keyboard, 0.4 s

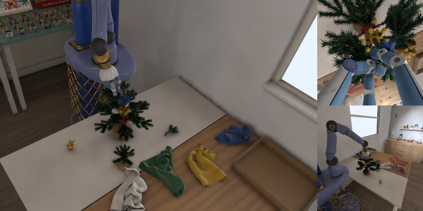R -104 914 1037, 30 95 -9, 93 -31 -18, 10, tips 0 19 121, 9 3 148, -10 3 148. Base. Camera 1211, 9 68 72, 99 -13 0

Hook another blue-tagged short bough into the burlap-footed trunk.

> d1 f2 j1 x2
